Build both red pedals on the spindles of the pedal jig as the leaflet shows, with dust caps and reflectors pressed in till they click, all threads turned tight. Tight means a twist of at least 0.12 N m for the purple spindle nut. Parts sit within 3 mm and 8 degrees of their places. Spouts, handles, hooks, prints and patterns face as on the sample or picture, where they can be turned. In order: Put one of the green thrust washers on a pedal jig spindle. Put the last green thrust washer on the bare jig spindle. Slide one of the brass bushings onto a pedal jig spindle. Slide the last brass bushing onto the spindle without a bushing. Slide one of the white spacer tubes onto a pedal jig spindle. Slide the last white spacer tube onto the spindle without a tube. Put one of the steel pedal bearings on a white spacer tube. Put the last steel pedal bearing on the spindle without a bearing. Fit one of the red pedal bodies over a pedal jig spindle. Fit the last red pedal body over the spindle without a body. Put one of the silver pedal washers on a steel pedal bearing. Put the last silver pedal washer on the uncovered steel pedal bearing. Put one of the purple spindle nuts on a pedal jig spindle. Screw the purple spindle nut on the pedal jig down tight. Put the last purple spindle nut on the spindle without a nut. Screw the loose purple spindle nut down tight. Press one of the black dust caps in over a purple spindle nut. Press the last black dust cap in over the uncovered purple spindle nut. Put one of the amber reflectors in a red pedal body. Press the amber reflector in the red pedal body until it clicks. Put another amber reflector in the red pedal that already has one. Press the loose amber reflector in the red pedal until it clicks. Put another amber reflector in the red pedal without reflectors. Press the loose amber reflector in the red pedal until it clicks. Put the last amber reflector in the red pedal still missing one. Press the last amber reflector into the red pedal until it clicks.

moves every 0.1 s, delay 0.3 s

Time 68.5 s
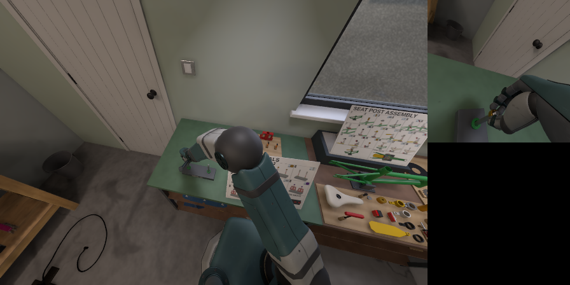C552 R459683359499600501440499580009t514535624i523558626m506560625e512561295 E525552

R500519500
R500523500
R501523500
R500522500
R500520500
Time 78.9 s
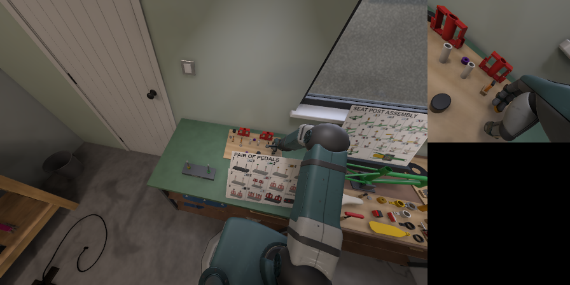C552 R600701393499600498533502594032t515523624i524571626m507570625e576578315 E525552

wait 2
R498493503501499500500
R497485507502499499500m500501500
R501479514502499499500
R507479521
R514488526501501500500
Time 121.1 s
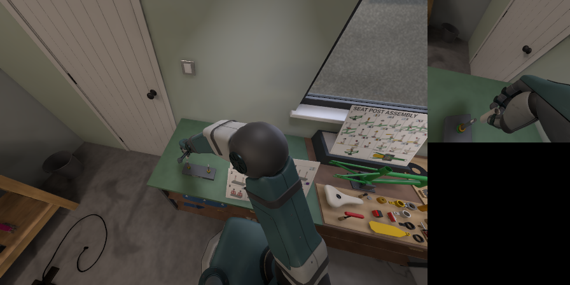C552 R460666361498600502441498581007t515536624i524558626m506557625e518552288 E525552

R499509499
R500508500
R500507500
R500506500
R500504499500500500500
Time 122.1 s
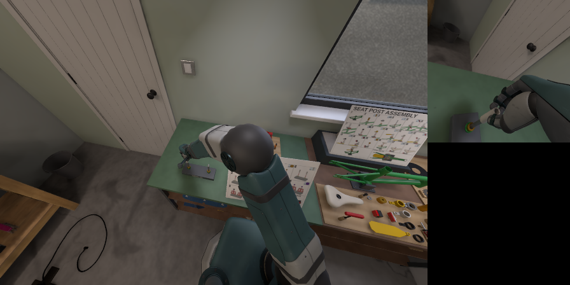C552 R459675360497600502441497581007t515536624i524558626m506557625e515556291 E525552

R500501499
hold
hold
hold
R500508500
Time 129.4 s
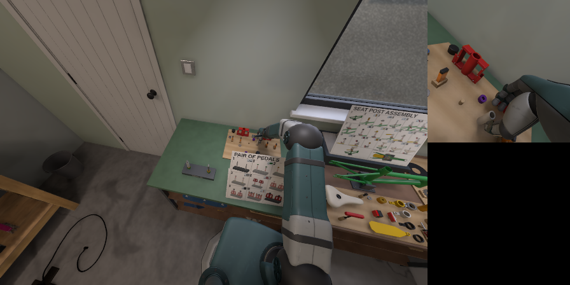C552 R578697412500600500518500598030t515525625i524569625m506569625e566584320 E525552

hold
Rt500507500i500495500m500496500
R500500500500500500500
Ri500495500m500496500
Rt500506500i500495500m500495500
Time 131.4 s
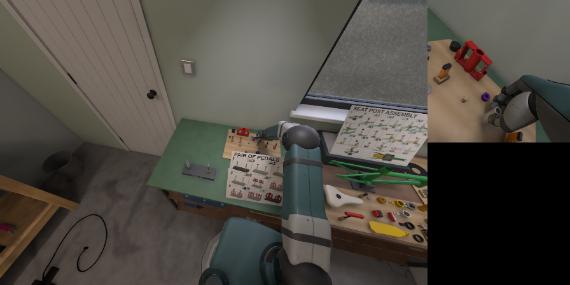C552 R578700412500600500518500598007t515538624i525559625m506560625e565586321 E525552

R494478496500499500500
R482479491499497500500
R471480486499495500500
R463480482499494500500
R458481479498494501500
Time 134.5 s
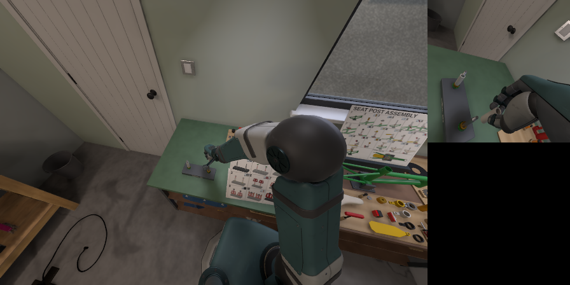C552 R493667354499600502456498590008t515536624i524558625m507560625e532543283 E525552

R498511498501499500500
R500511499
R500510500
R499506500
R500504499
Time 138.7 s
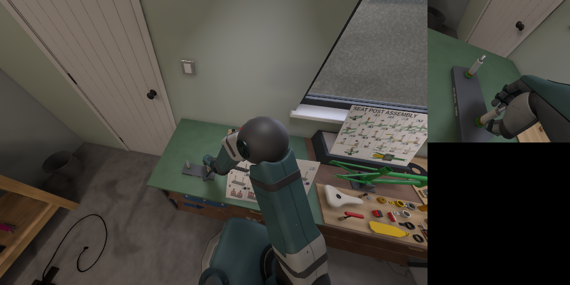C552 R491689352498600505453495588026t515526625i524567625m507567625e523556297 E525552

R503476504499501499500
R509476509497503499500
R518478518494505497500
R527480526491507496500
R534485531490509496500
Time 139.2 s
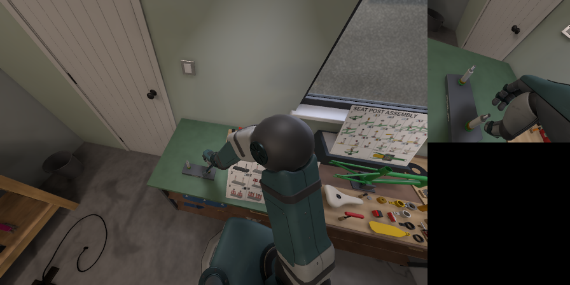C552 R492676354499600504454496589032t515524625i524570625m507571625e528549289 E525552

R539489531490510496500
R543496530490510497500
R545503527491511497500
R547509524492511498500
R547513521493511499500
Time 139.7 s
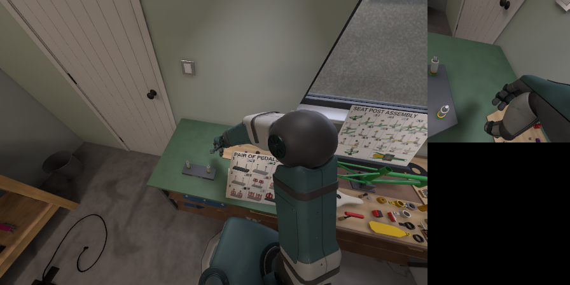C552 R508668368505599486469514594032t515524625i524570625m507571625e535547290 E525552

R547517516494511499500
R547521512495511500500
R546524508496510500500
R545526505497509500500
R544529502498509500500
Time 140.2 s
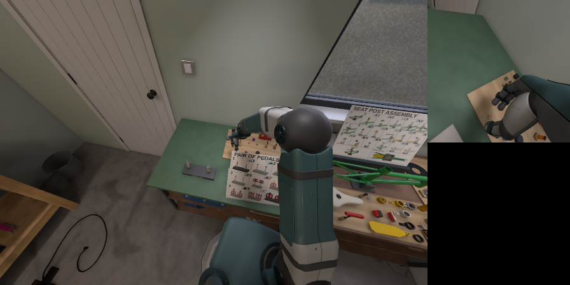C552 R533674378503596471490529595032t515524625i524570625m507571625e544554301 E525552

R543530499499508500500
R541530498499507500500
R537528497500506500500
R529523497500505500500
R520516497500504500500
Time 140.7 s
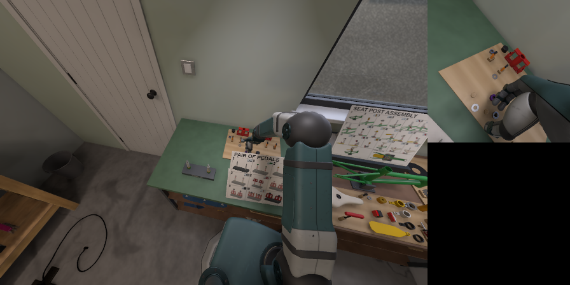C552 R556690380497594466507534594032t515524625i524570625m507571625e554564310 E525552

R511508499
hold
hold
hold
hold
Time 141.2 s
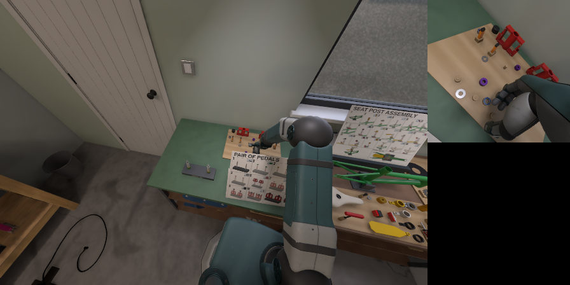C552 R567699379495594466513534593032t515524625i524570625m507571625e562571314 E525552

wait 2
R497505500500499500500
R494511500
R494511501500499500500
R496509500
R499507500
R500506501
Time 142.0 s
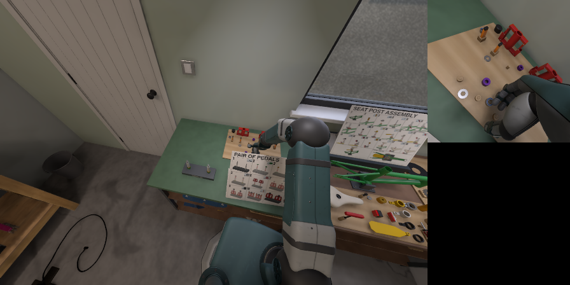C552 R565702379495594466512535593032t515524625i524570625m507571625e561573315 E525552

R500504506503500500500
R500502511506499499500
R501501514507499499500i500501500
R502501516507500499500
R502501516507500499500
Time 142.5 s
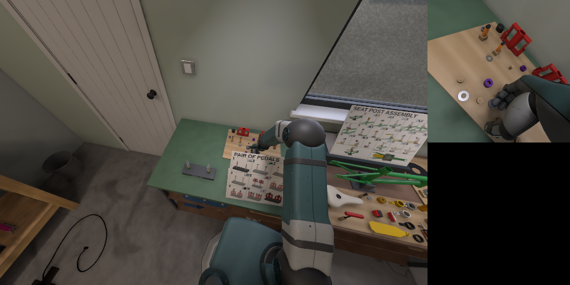C552 R565705381496595469512532594031t515524625i524570625m507571625e561576317 E525552

R501501515507500499500
R501501515507500499500
R501501516508500499500
R501501515507500499500
R501501513506500499500
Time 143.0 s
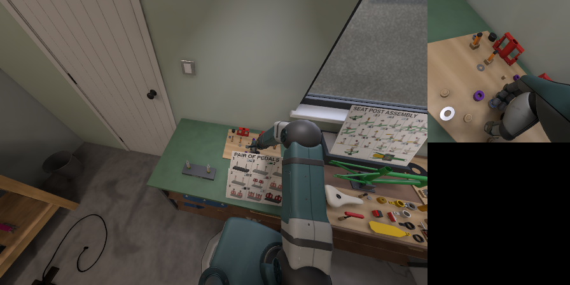C552 R566706390498598481512519598032t515524625i524570625m507571625e561578318 E525552

hold
R500499502
R500498501
R500495500
R500491500
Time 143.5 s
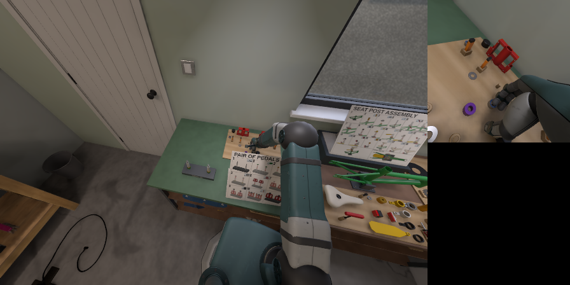C552 R566706397499600491512509599032t515524625i524570625m507571625e561581320 E525552

R500489500
hold
R500498499
hold
hold
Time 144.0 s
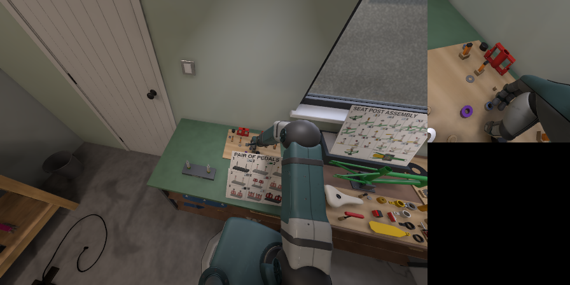C552 R566702397499600491512509599032t515524625i524570625m507571625e560578319 E525552

R501498506504500500500
R502497511507500499500
R502497512507500499500
R502497510506500499500
R501498506
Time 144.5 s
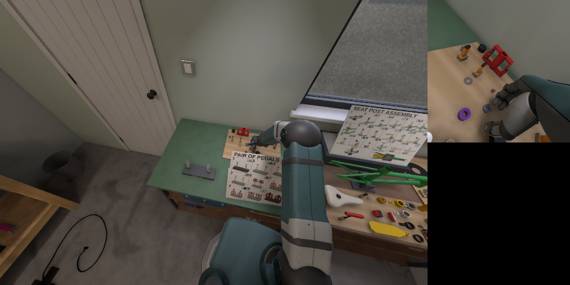C552 R566702399499600495512505599032t515524625i524570625m507571625e560578319 E525552

R501500502501500500500
hold
hold
hold
hold
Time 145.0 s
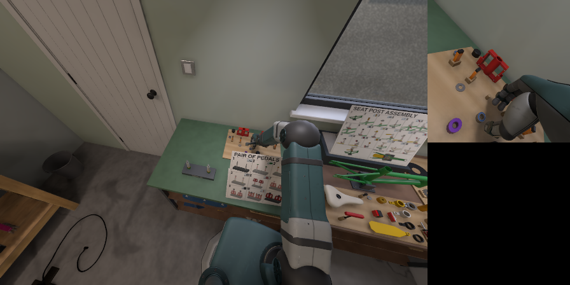C552 R567701403500600502512498599032t515524625i524570625m507571625e561579319 E525552

hold
R496506499
R493512499500499500500
R494513500
R496511500500499500500
R498510499
R499508500
R500505500
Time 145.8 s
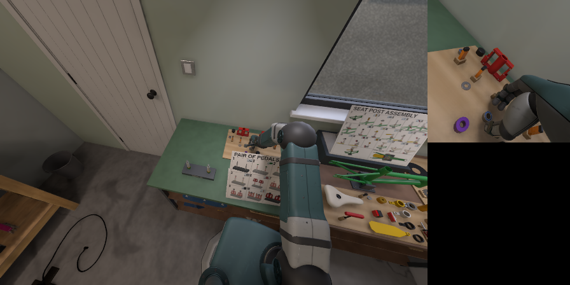C552 R565705403500600502511498599032t515524625i524570625m507571625e560582320 E525552

hold
hold
Rt500506500i500496500m500495500
hold
Ri500496500m500495500
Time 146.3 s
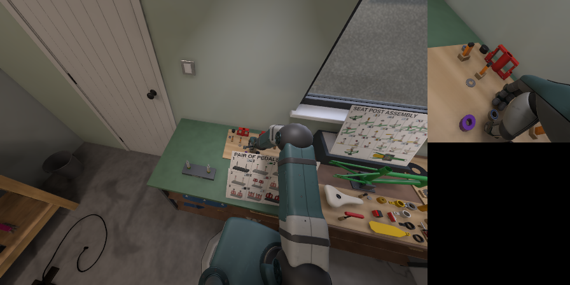C552 R564708402500600501510499599032t515524625i524570625m507571625e560585321 E525552

Rt500505500i500496500m500495500
Rt500505500i500496500m500495500
Ri500496500m500495500
Rt500505500i500496500m500495500
Rt500501500i500496500m500499500
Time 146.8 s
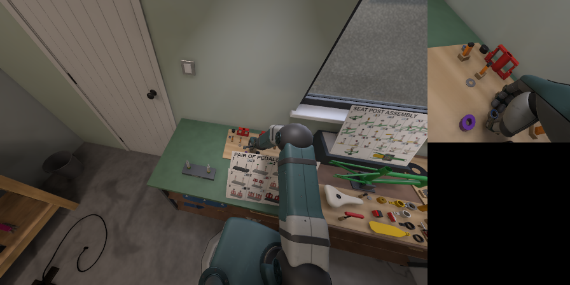C552 R564708402500600501510499599020t515530625i524565625m507564625e560585321 E525552

Ri500495500
Ri500495500
Rt500504499i499500500m500497499
Rt501510497i499499499m500495498
Rt501513497i499498499m499494498
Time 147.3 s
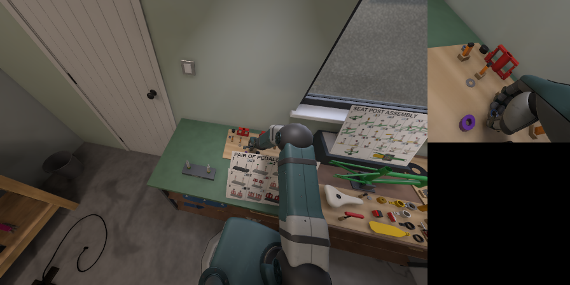C552 R564708402500600501510499599014t515532625i524559626m507561626e560584321 E525552

Rt501511497i499497499
Ri499496499
hold
Rm500494497
Rt500510497
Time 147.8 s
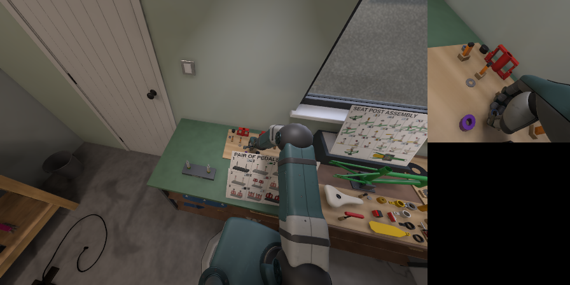C552 R564708402500600501510499599011t515534625i524560625m506561626e560585321 E525552

Ri499495498
R500499500t500511497m500494498
R500491500
R498482499t500512496
R491479498500498500500m500493497
R481479497499496500500
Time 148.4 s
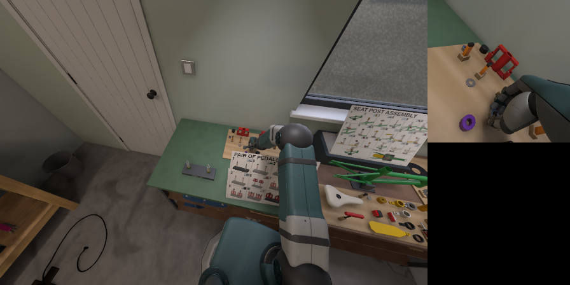C552 R564708402500600501510499599011t515534625i523559625m506561625e560584321 E525552

R468481494498494500500
R456482492497492500500
R450482491497491500500
R449482491497491500500t501513496m500492497
R449483490497491500500
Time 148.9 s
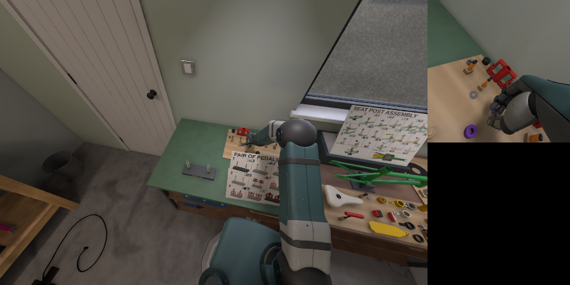C552 R556698401500600500505500600011t514534624i523559625m506561626e555576318 E525552

R449483489498490500500
R448484487498490500500
R448485486498490500500
R449486484499490500500
R449488481500491500500
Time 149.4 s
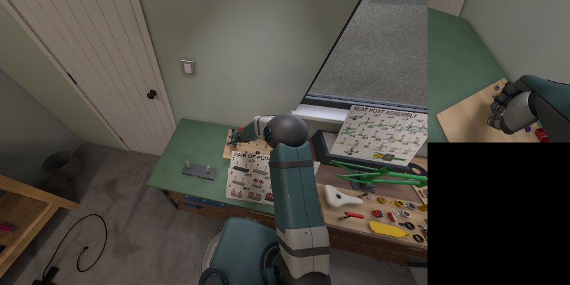C552 R529688395501600496487504599011t514534624i523559625m507561626e543567312 E525552

R450489479501491501500
R451491476502490501500
R451492474502490501500
R451493473502490502500
R452493472502490502500
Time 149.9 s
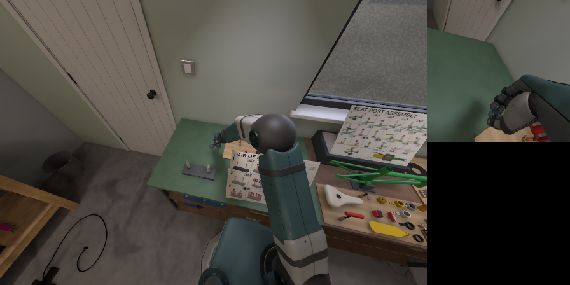C552 R502681385502600495469505595011t514534624i523559625m507561626e532561305 E525552

R453494472502490502500
R454494473503490502500
R457495474502491502500
R465495479501493502500
R475497485501495502500
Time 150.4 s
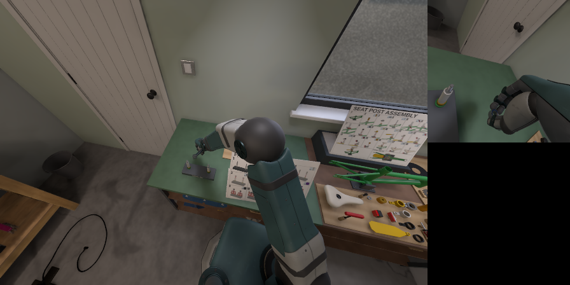C552 R477677371501600500451500587011t514534624i523559625m507561626e521557297 E525552

R486498491
hold
hold
hold
hold
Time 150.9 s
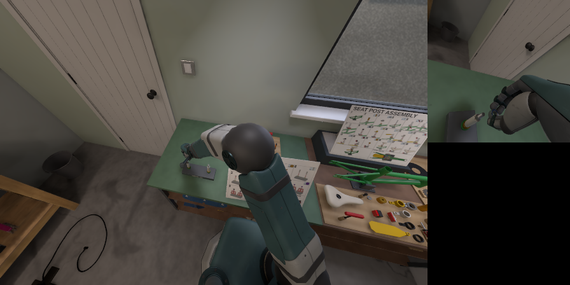C552 R461675361498600503441496581011t514534624i523559625m507561626e516556292 E525552

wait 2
R497505497500499500500
R494509495500498499500
R495510496500498499500
R498510498t502513496m499491496
R500510500
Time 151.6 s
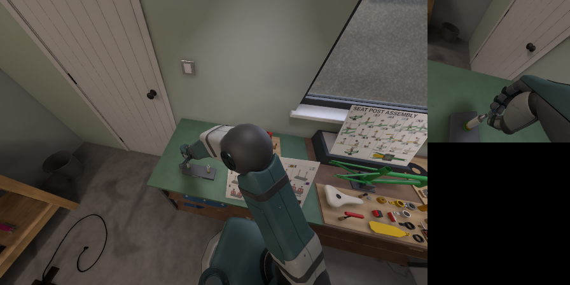C552 R460677360498600503441496580011t514534624i523559625m507561626e515557292 E525552

R500509500
R500507499
R500504499
hold
R500501501
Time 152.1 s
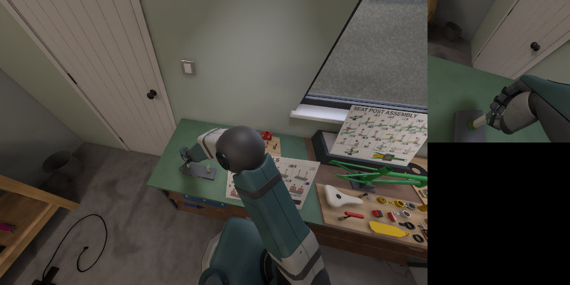C552 R459682359498600503440497580010t515534624i523559625m507560625e513560294 E525552

hold
R500501501
R500501500
R500501499
hold
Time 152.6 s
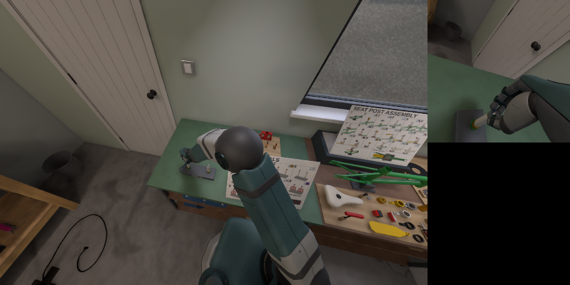C552 R459683360498600503440497580010t515534624i523559625m507560625e512561295 E525552

hold
hold
R500503500
R500505500t500513496m499492497
hold
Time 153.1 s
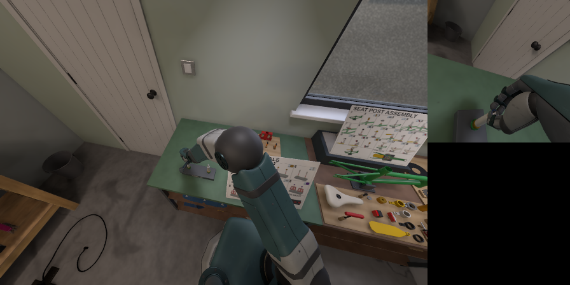C552 R459683359498600503440497580010t515534625i523559625m506560625e512561295 E525552

hold
R500500500
hold
Rt500509497i500497499m500494497
Rt500503499i500499500m500498499
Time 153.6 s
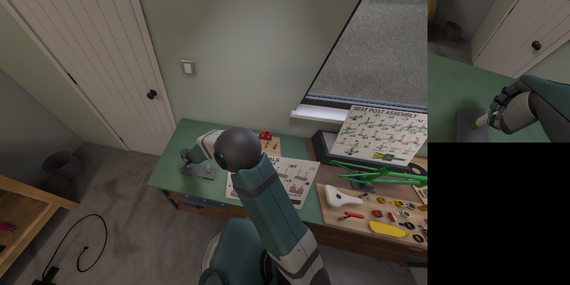C552 R459685359498600503440497580010t515534624i523559625m506560625e512562295 E525552

Rt500499500i500501500m500501500
Rt500497500i500504500m500503500
Rt500495500i500505500m500505500
Rt500492500i500509500m500508500
Rt500494500i500506500m500506500
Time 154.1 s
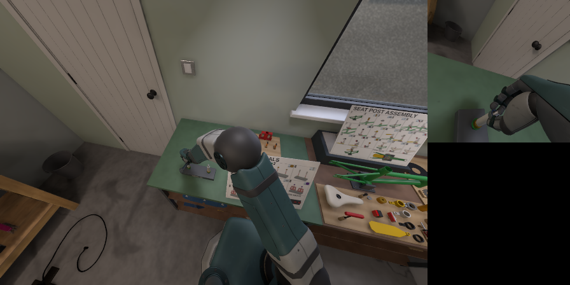C552 R459685360498600503440497580013t515533625i524560625m506561626e512562295 E525552

Rm501503500
hold
Rt501500500
hold
hold
R501490500t500498500i500502500m500502500
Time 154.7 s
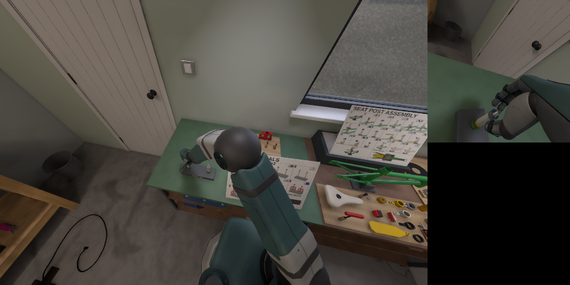C552 R459685360498600503440497580028t515525625i524568625m507569625e512562295 E525552

R501481500
R505479504500501500500i500502500
R511483510500503500500
R520493521499506500500
R530502529498508499500
R535507534498509499500
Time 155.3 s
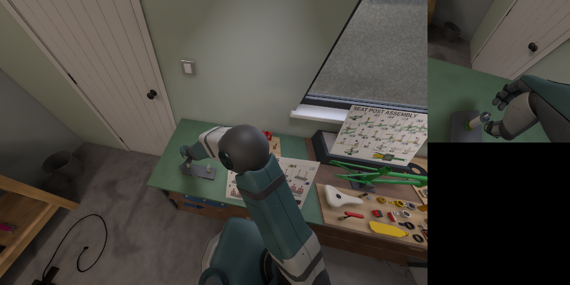C552 R460677361498600503441496580032t515524625i524570625m507571625e514558293 E525552

R537508536499509499500
R537510535499509499500
R537511535499509499500
R538512535499508499500
R539513534498508499500
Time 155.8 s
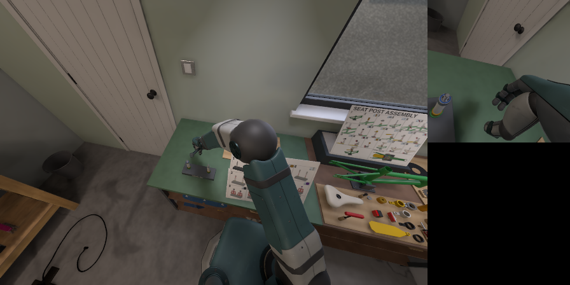C552 R477679377500600500454500589032t515523625i524570625m507571625e520561300 E525552

R538513534498508499500
R538513534499508499500
R538513533499508500500
R538513533499508500500
R539513533499507499500
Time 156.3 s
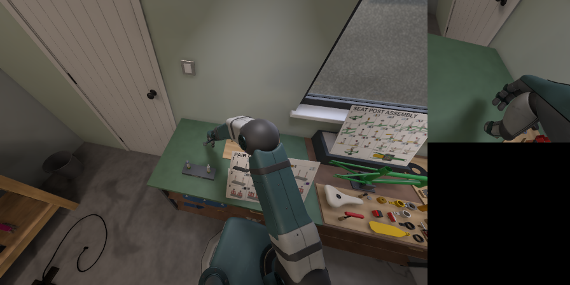C552 R496686396501600496469504595032t515523625i524570625m507571625e528570311 E525552

R539513533499507499500
R537512532499507500500
R534511529499506500500
R528509523499504499500
R520506516499503500500
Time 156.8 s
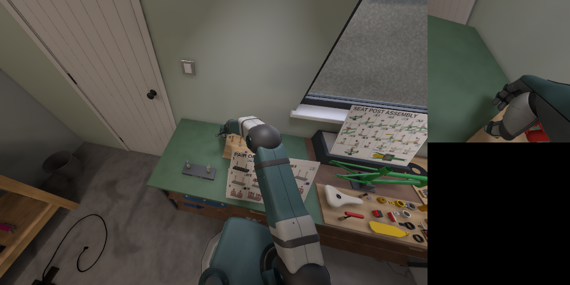C552 R516694415501600493483507598032t515523625i524570625m507571625e536584320 E525552

R510503508500502500500
hold
R501500500
hold
hold
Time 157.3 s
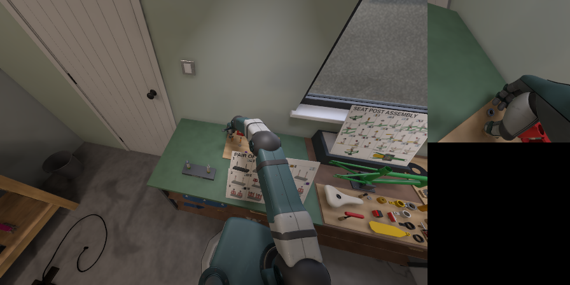C552 R527697424501600491489509599032t515523625i524570625m507571625e542597325 E525552

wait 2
R500508500
R500516499
R500517500
R500514500
R501511500
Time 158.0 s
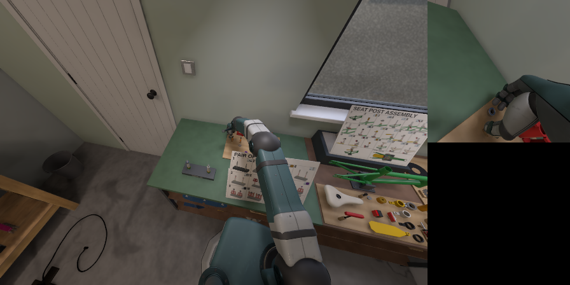C552 R527700424501600491489509599032t515523625i524570625m507571625e542598325 E525552

R500509499
R498505494
R496501489500499500500
R495500486
R495500487500499500500
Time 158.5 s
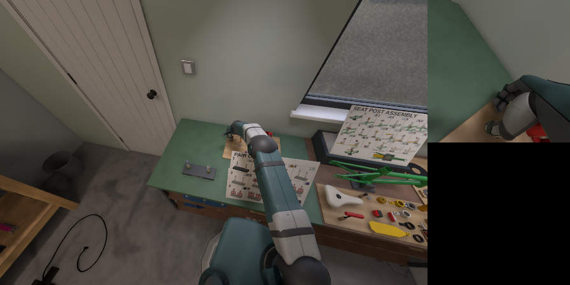C552 R527706424501600491489509599032t515523625i524570625m507570625e542604326 E525552

R497500493
hold
R499498500
R499495500
R500491500
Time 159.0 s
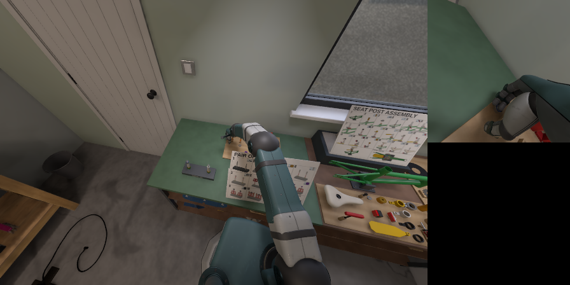C552 R525706418501600492487508599032t515523625i524570625m507571625e541598325 E525552

R500489500
R500493500
hold
hold
R500491506503500500500
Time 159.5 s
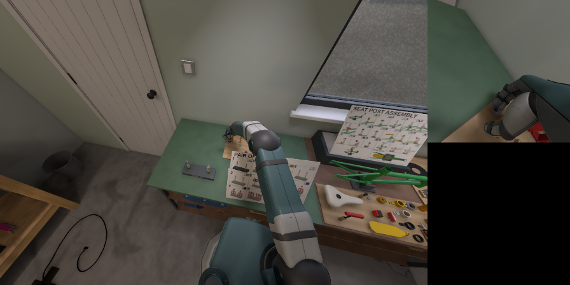C552 R525702418501600492487509599032t515523625i524570625m507571625e541595325 E525552

R501483512506500501500
R503482512507501501500
R505485510506501501500
R505491506
R502497502501500500500
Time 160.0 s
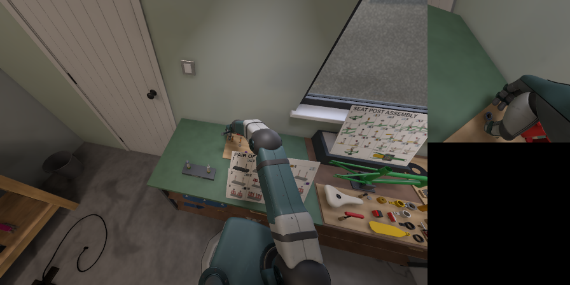C552 R525698422500600497488503599032t515523625i524570625m507571625e541593324 E525552

hold
hold
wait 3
R500508500
R501516500
R501521500
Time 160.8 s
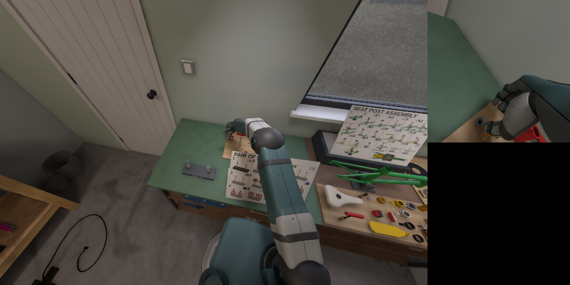C552 R526695424500600501488499599032t515523625i524570625m507571625e542591324 E525552

R500521500
R500518500
R500514500
R500511500
R500509499
